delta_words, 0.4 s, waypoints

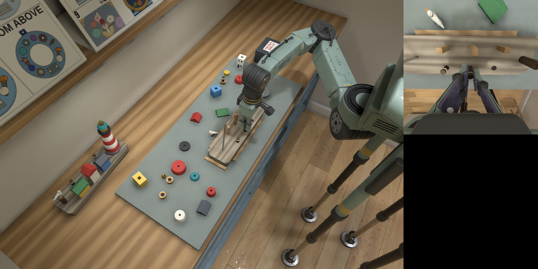R 166 892 671, 0 100 0, 55 0 84, 9. Base. Camera 977, 0 82 57, 100 1 0

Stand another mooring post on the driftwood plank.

R down 9 close 9 B500500500
